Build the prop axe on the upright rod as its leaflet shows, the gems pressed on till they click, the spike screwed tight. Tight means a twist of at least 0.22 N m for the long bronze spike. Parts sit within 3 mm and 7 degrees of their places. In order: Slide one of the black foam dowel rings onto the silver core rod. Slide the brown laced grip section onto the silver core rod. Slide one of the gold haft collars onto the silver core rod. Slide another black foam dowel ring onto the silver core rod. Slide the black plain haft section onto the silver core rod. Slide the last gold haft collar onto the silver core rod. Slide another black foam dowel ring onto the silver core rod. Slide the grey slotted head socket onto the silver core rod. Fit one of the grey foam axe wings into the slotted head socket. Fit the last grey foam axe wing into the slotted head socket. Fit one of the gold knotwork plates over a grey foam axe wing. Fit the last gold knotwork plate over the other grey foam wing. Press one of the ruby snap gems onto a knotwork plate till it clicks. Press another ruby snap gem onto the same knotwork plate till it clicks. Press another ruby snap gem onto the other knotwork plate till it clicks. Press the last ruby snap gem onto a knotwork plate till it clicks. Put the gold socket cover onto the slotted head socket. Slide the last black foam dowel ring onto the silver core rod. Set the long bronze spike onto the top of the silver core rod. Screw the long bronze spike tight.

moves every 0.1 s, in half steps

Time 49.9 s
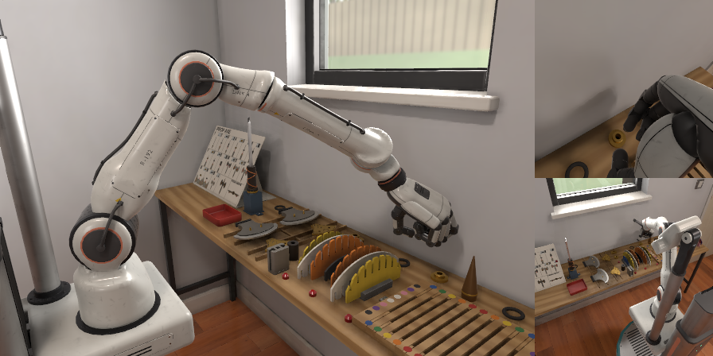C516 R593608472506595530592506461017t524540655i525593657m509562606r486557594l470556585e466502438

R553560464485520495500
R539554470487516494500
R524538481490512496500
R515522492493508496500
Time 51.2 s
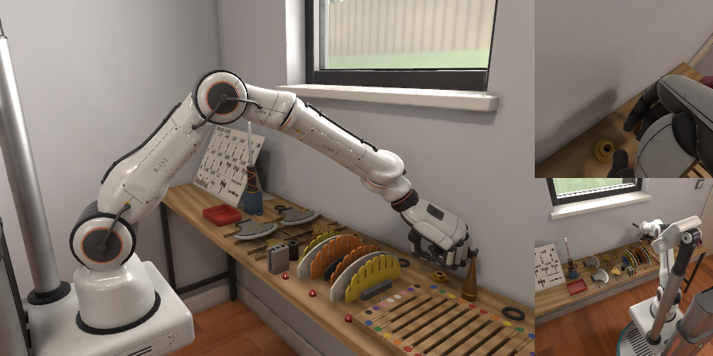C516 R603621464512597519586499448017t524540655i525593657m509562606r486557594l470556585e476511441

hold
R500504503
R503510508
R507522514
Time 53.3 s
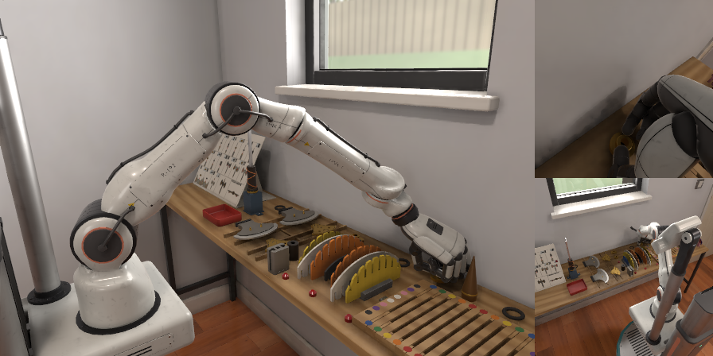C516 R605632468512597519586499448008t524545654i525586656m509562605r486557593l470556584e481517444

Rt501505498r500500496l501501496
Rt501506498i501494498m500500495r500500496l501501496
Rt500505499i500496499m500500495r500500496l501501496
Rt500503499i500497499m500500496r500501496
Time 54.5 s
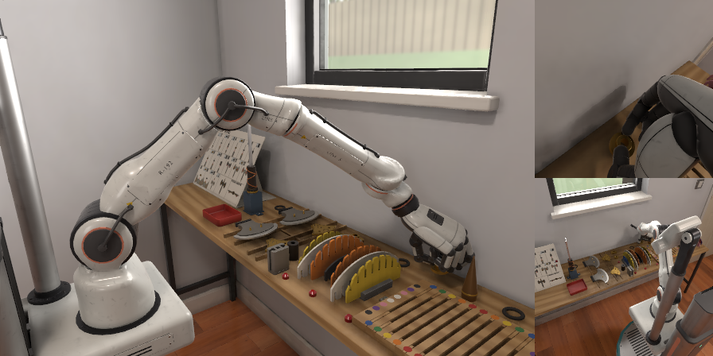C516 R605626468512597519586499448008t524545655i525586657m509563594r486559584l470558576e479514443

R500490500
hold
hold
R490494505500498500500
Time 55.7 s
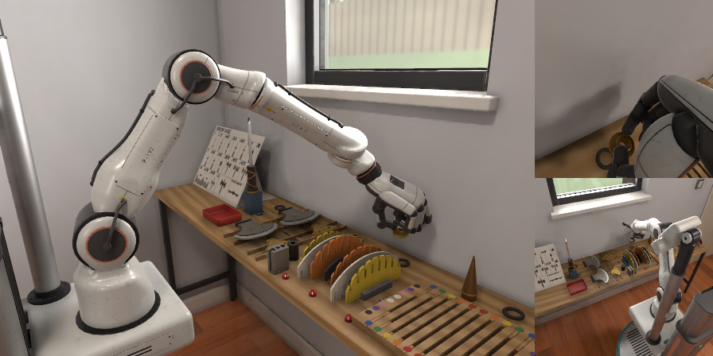C516 R584608489509597521594499466008t525545655i525586657m509563594r485560583l469558576e462501445

R432450566500480503500i501495498m500501497r500501497l500501497
R430448566500482503500t500506498m500501497
R431450565502482501500t501507497r500501498l500501498
R433450566502480501500m500500498
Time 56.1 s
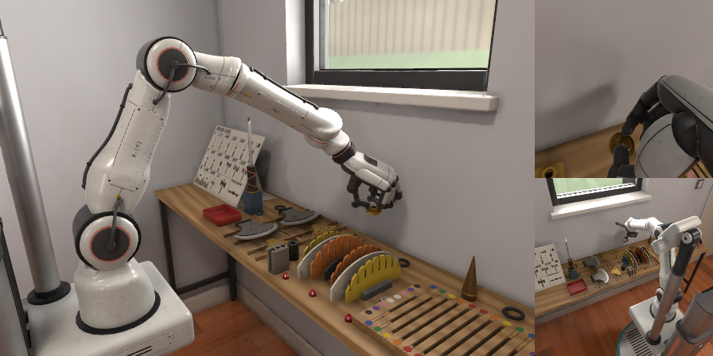C516 R571599502506597522597499477008t524545655i525586657m509564590r486560581l469559573e451495445

R433450566500480503500i501494497r500501499
R433450566500482503500
R433448566500482503500
R433448566500480503500
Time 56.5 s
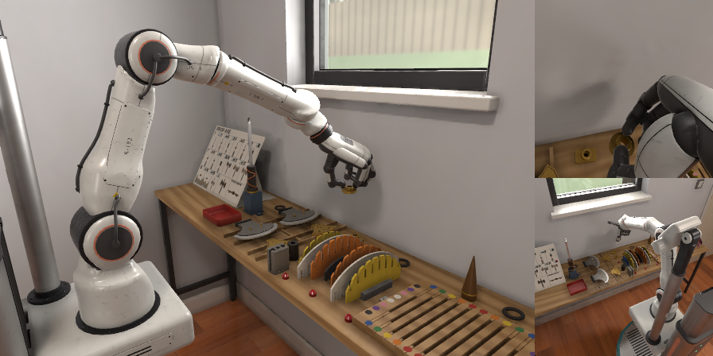C516 R555587519503598522600499493008t525545655i525586657m509563589r486561580l469559572e442492444

R433448566502480501500
R431448567503480503500
R431448567502480504500
R434450564500482503500
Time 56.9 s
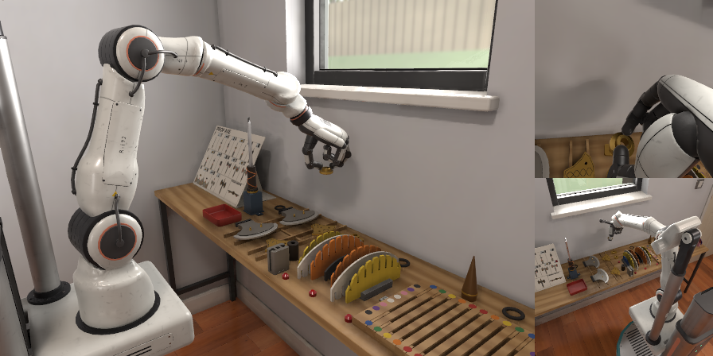C516 R542577532500598522600499505008t525545655i525586657m509563589r486561580l469559572e435490443

R433448566502482501500
R431448567502480501500
R432448566502480501500
R434448564502482501500
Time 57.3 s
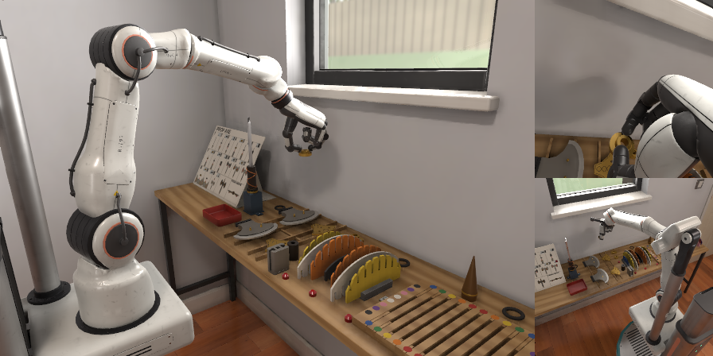C516 R525565549497598522598499521008t525545655i525586657m509563589r486561580l469559572e431489443

R433446566500482503500
R433448566500480503500
R432448566502480501500
R434448564503482503500
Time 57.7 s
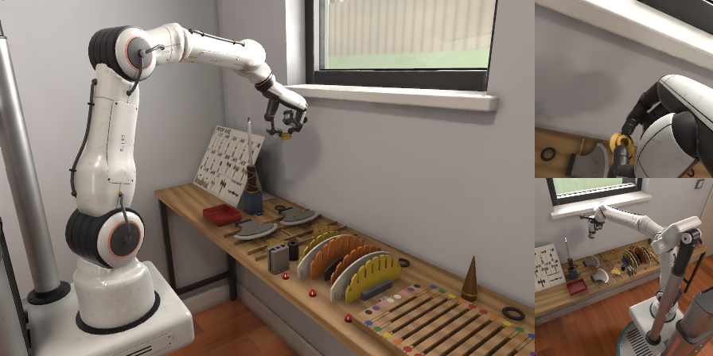C516 R510554564493598520594499534008t525545655i525586657m509563589r486561580l469559572e430489446

R434448564503482503500
R434450564502480501500
R434450564502480501500
R434450564502482501500
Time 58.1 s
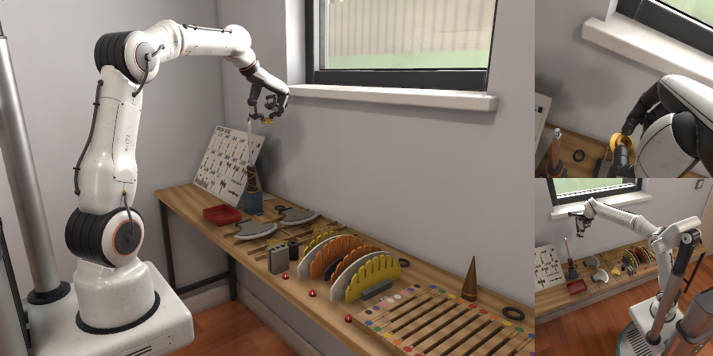C516 R495543579490598519588500547008t525545655i525586657m509563589r486561580l469559572e430491452

R438452560502484501500
R446458551502484501500
R456470541502486501500
R475490523
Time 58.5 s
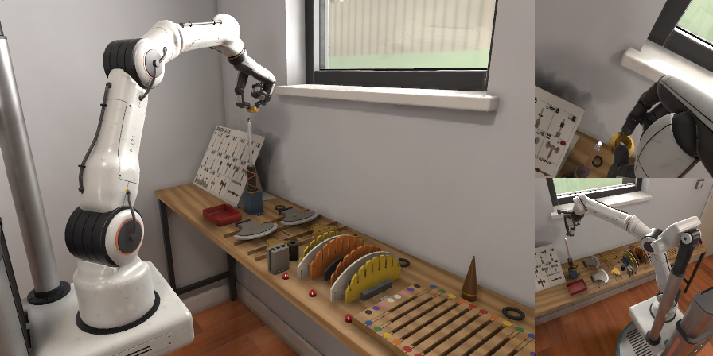C516 R485536589489598518583500555008t525545655i525586657m509563589r486561580l469559572e430494460

R491508508
R498510499
Rt500504498i500496499
Rt500503498i500498499m500500501r500500501l501499501
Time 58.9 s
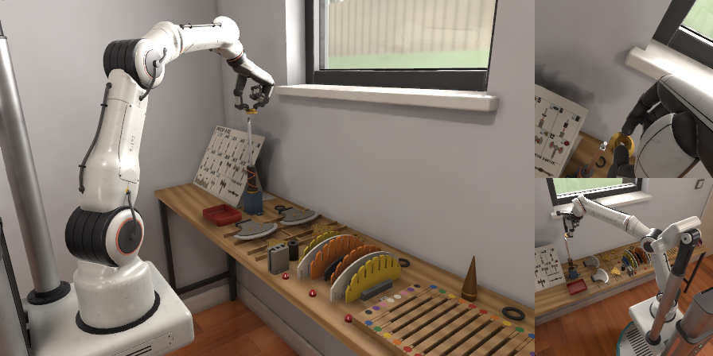C516 R484537591488598518583500556008t525545655i525586657m509563589r486561580l469559572e430494461

R501496496502500501500m500500503r500499502l501499502
Rt500503499m500499504r500499503l501499503
R500498497m500499504
hold
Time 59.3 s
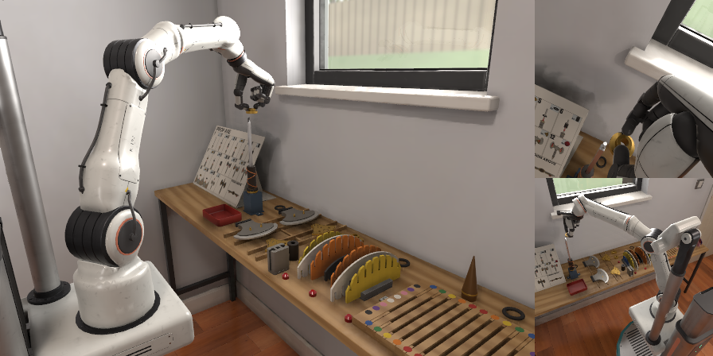C516 R484537591487597519583500556008t524545654i525586657m509562594r486560583l469558575e430494461

hold
R501498496r500499501l501499501
R501498493
hold
hold
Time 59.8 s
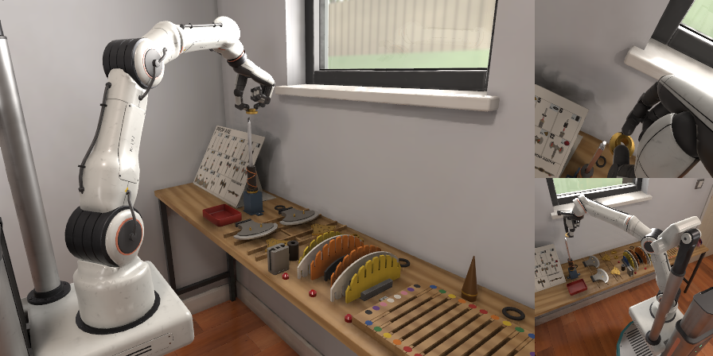C516 R484537590487597519583500556008t524545654i525586657m509562594r486559584l470557576e430494460

hold
R495500506500500497500
R487506515500500494500
R480514523500500494500
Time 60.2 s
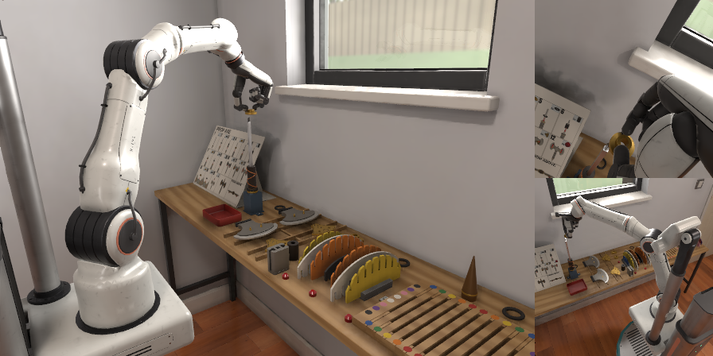C516 R483539593490598518583498556008t524545654i525586657m509562594r486559584l470557576e430495462

R480520523501500493500
R488526514
R495530503
R500530497504498501500
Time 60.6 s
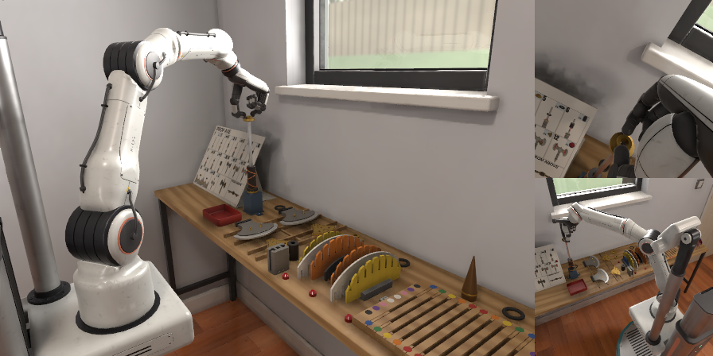C516 R481545596492598519583496556008t524545654i525586657m509562594r486559584l470557576e429495463

R500528494509498505500
R500532494515500510500i501497499
R501540496521500515500i501496498l500501499
R502552494524500515500t501504499i501495498m500501498r499501498
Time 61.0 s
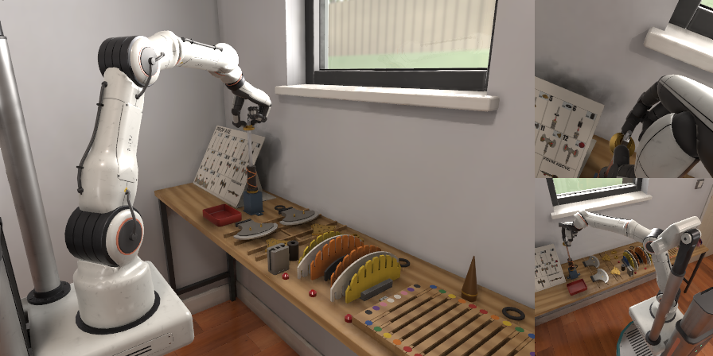C516 R480554596484594530582496556008t524545654i525586657m509562594r486559584l469558576e429493458

R502564494522500514500t501505498m500501497r499501497l500501498
R501578496513500509500i501495498m500501496r500501497l500501498
R500590497t501506497i501494497r500501497l500501498
R498592499502500501500
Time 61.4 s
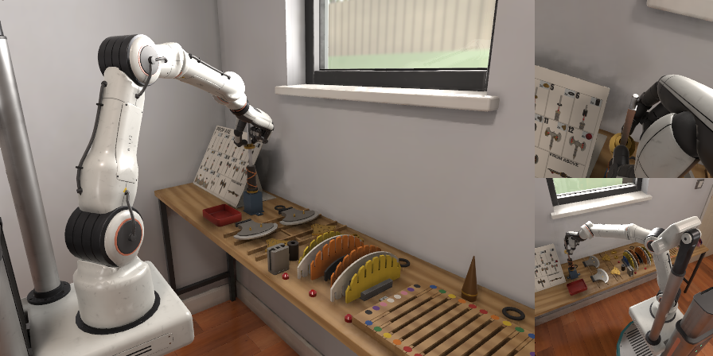C516 R480569597479590537583496556008t525545655i526586657m509564590r486560581l469559573e430493457

R500580497t501507497m500500499
R501560496r500501499l501500499
R501542496
R500526497t501506498i501494498
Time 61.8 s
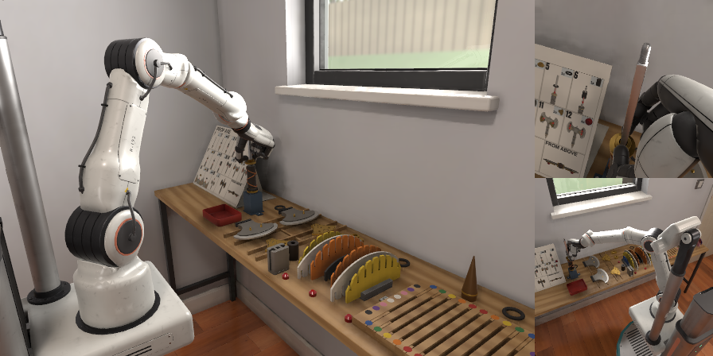C516 R480585596479590537582496556008t525545654i525586657m509564589r486561579l469559572e431494460

R500518497t500505498i500495498
R498510496t500503499i500497499m500500501r500500501l500500501
Rm500499503r500499502l501499502
Rt500504499r500499503l501499503
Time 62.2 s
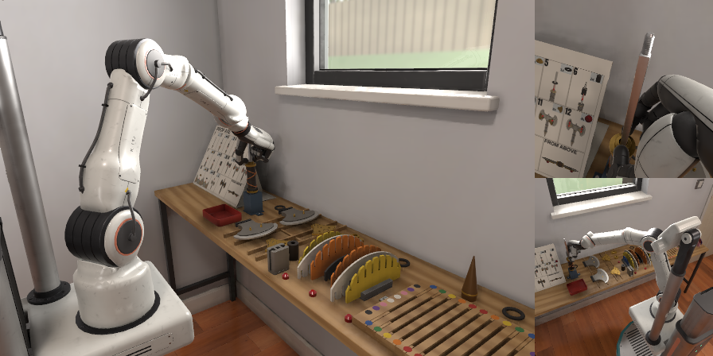C516 R480586596479590538583496556008t525545655i525586657m509563591r486561581l469559573e431494461

Ri501496498r500499501l501500501
hold
Rt500501500i500499500m500500499r500500499l500500499
Rt500499500i500501500
Rt500498500i500502500
Rt500497500i499503500
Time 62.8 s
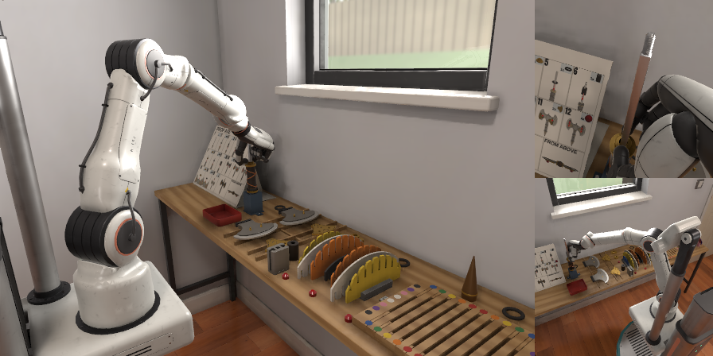C516 R480587596479590538583496556009t525544655i525586657m509563591r486560581l469558574e431494461

Rt500497500i499503500
Rt500495500i499506500m500500502r500500502l500499502
Rt500497500m500499508r500497504
Rt500499500m500499510r500496505l501498507
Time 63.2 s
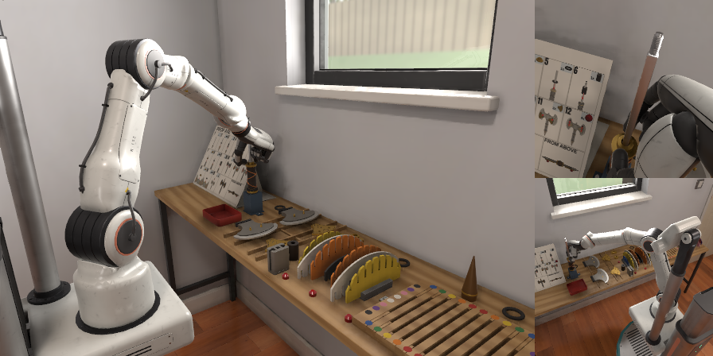C516 R480587596479590537583496556017t524539655i524593657m509562595r486559584l469557575e431495461

Rm500500509r500497505
R500496497m500500506r500500503l501500504
R500488497r500500503l501500502
R502478494r500500503l500500503
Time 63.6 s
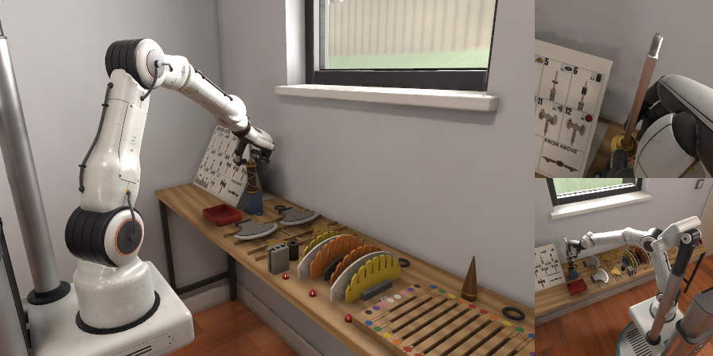C516 R480586596479590537583496556017t524540655i524594657m509561604r486556589l470556581e431494460

R514474478r500500503
R527476460r500500502l500500502
R536482449r500501502
R537490448
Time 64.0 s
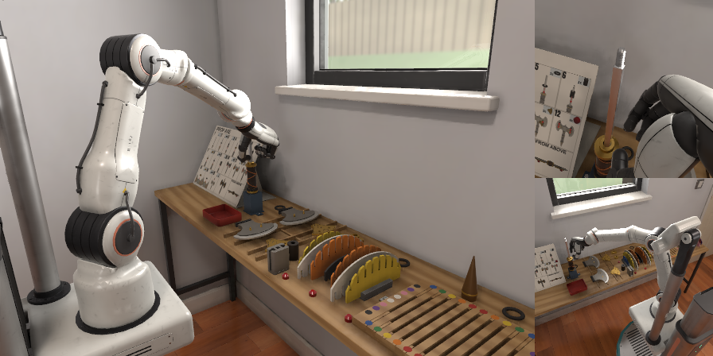C516 R485582589479590538583496556017t524540655i524594657m509561605r486556592l469556584e431492455

R527496460
R515496473
R506498487
R502498494
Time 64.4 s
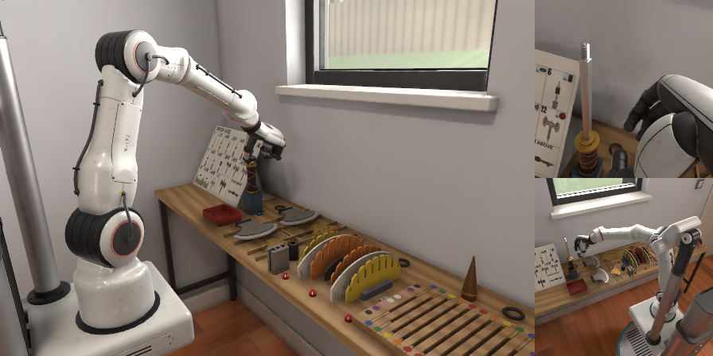C516 R489581583479590538583496556017t524540655i524594657m509561605r486557593l469556584e431491451

hold
hold
R503502500498498499500t499495500i499505499
R506508502497496495500t499493500i499507499
R508516507494490492500m500500501
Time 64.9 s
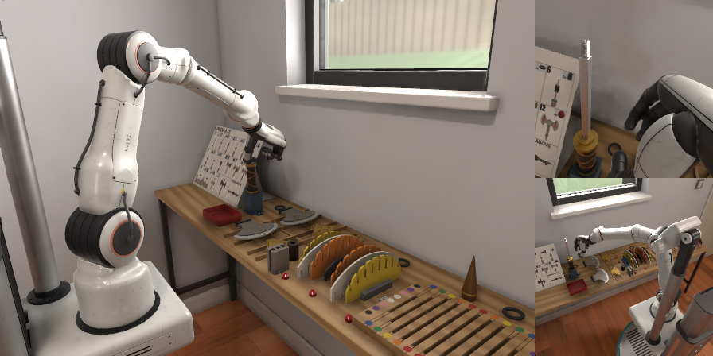C516 R490582584480591536582495558023t524535655i524598656m509562605r486557593l469556584e431491453

R509524511494486489500
R517536514492482485500
R520542517487478481500
R520546520486476480500
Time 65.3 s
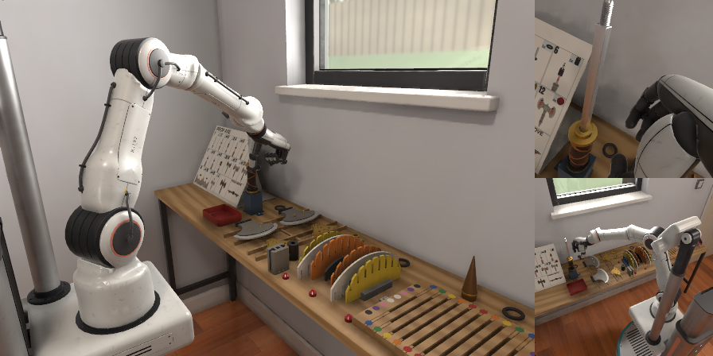C516 R493589586484595528574492567027t523533655i523601656m509561606r486557593l469556584e435495459

R519546521486474480500
R520548520487476481500
R520546520489476480500
R520548520489476480500
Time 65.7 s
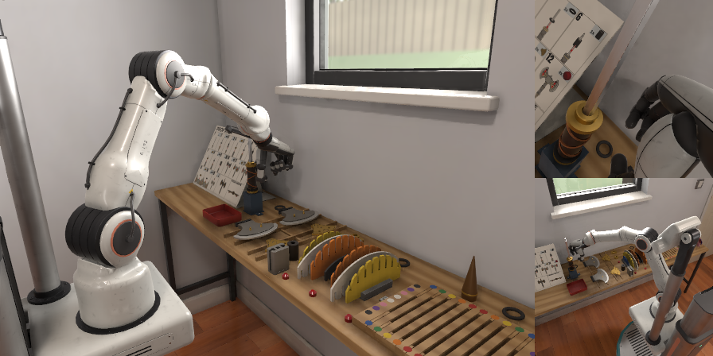C516 R499602591496599512556492583027t523533655i523601656m509561606r486557593l469556584e441501469

R520548520489476480500
R518548519487476478500
R518546519487476478500
R518548519489476480500
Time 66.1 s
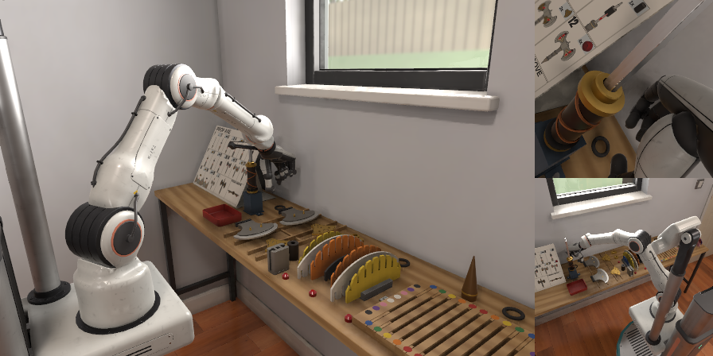C516 R504613595511599502537494593027t523533655i523601656m509561606r486557593l469556584e445508478

R518546519489476482500
R515540516490480484500
R512530510493484486500
R508520507496488489500
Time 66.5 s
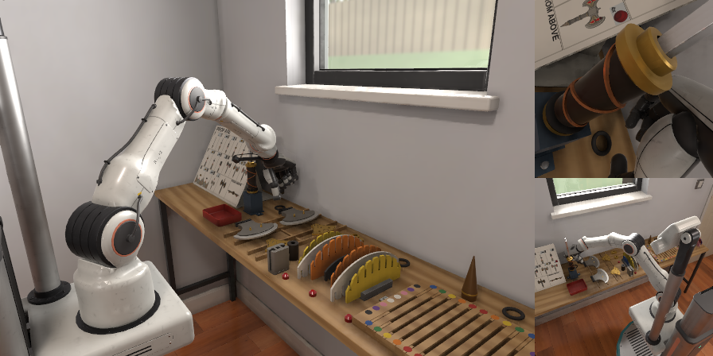C516 R508623599522597496522499598027t523533655i523601656m509561606r486557593l469556584e448516484

R505510504498494493500
hold
hold
hold
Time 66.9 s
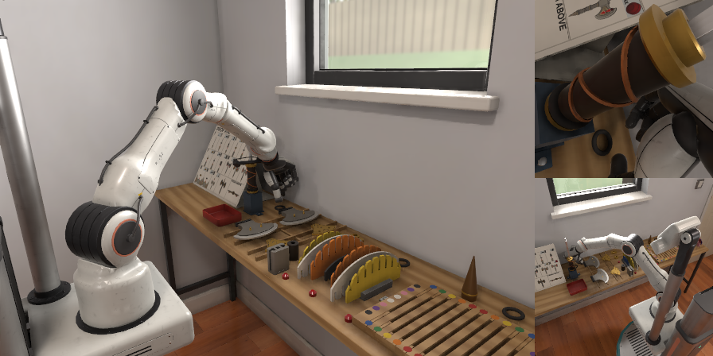C516 R509624599525597495519500598027t523533655i523601656m509561606r486557593l469556584e448517485

hold
R498504499
R496512499
R493524499
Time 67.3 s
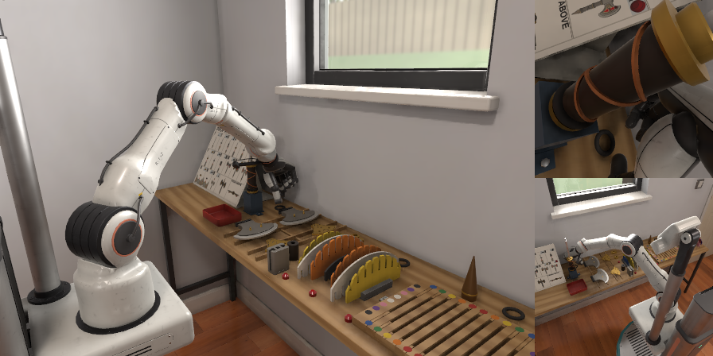C516 R509626599525597495519500598027t523533655i523601656m509561606r486557593l469556584e448517486

R491532498
R494534498
R497530497
R498520499
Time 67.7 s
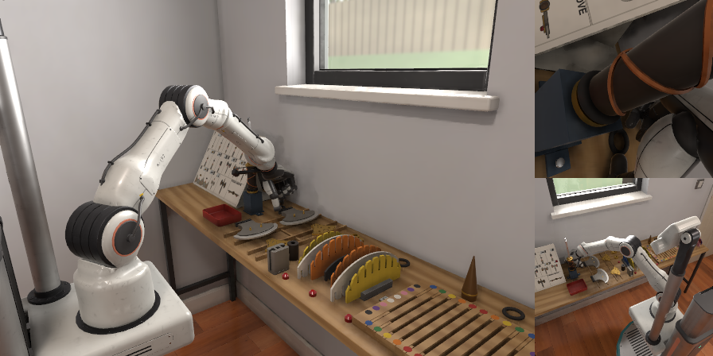C516 R507633600525597495519500598027t523533655i523601656m509561606r486557593l469556584e448520488

R498512499
R501504498
R500504497
Ri500501501
Rt500499500
Rt501506500i500499501
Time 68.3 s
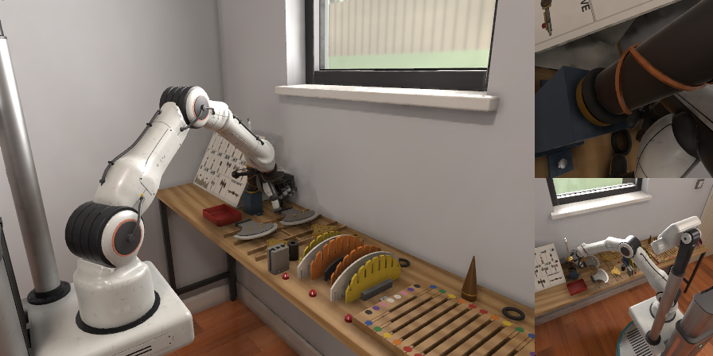C516 R507634600525597496519499598027t523532654i524600655m509561606r486557593l469556584e449521488

Rt501507500i500496501
hold
Rt500503500i500496500
Ri501495500
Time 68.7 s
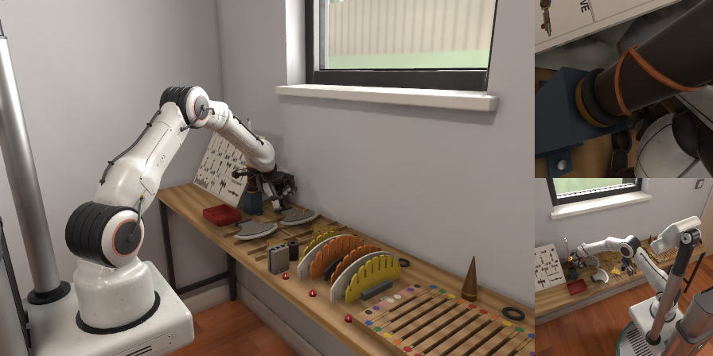C516 R507634600526597496519499598018t524539654i524597656m509561606r486557593l469556584e449521488

hold
Rt500498500i500500501
R500504494t500501499i500499499m500500497r499500498l501500498
Rm500499495r499500496l501501496
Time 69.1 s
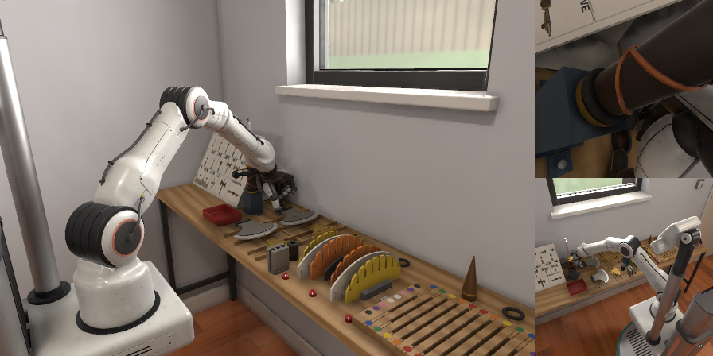C516 R507635600526597496519499598018t524539654i524595655m509561604r486557592l470556583e449521488

Rt500503499i500496499r500500496
R500500494m500500496r500501496l500500496
R500494494m500500496r500501497l500500497
R500486494m500501497r500501497l500501497
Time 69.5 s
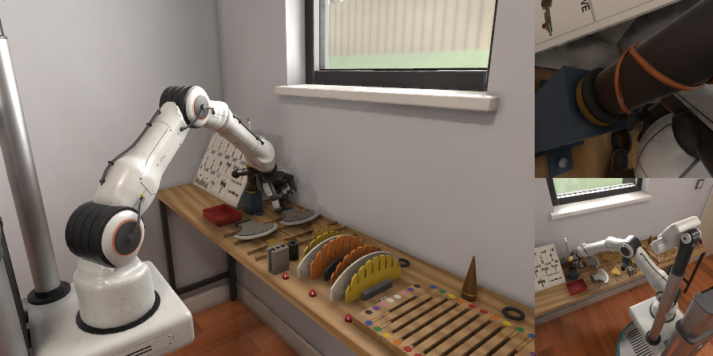C516 R507634599525597495519500598018t524539654i524595656m509561598r486558587l469557578e449520488

R500472497m500501497r500501498
R500462500t501504499i501496499m500501497r500501497l501501498
R500466500t501505499i501495499m500501496r500501497l501501497
R500478497t500503500i500497500m500501496r499501497
